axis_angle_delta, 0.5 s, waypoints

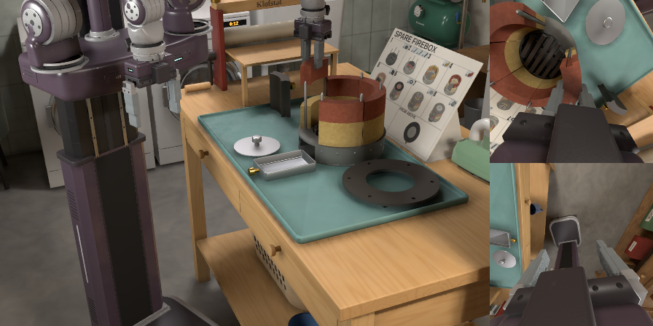R 327 -124 304, 0 0 -100, 0 -100 0, 94. L 241 483 248, 0 -1 -100, -99 -11 0, 31. Base. Camera 1361 -828 792, -66 61 -45, 69 72 -4

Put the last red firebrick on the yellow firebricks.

right position: 0.0 0.0 0.0
left position: -0.1 -0.1 -5.6; gripper: 2.1
base: 0.0 0.0 0.0
